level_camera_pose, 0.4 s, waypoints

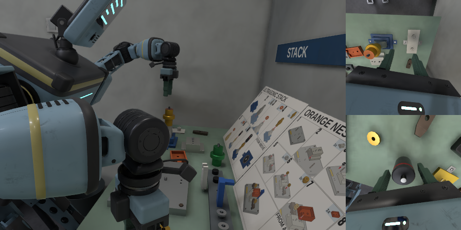R -43 326 326, 1 100 0, 54 -1 -84, 74. L -17 178 1106, -1 100 0, 31 1 95, 48. Base. Camera 393, 1 25 97, 100 -5 0
R489582331501600500554499416074 L496544527499600500531501595048 B500500500

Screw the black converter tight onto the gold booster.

R489582331501600500554500416037
